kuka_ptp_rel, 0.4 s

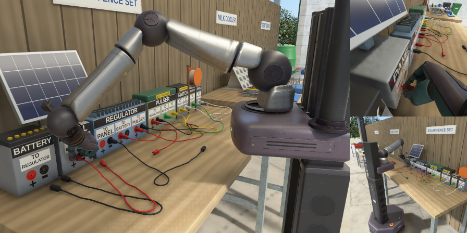R joints -3 71 32 72 99 -82 7, 647 55 58, 50 -21 -84, -39 -92 0, 0, tips 12 37 123, 16 60 125, 7 45 63, -10 43 56, -22 42 51. Torso joints 743. Base. Camera 175 799 425, 18 -94 -27, -98 -19 0

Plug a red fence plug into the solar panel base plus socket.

PTP_REL {A1 -0.05, A2 0.22, A3 -0.03, A4 -0.56, A5 -0.01, A6 -0.01, A7 -0.36}
GRIP(0.5)
SET_thumb({thumb_x -2.1, thumb_y -0.1, thumb_z 0.1})
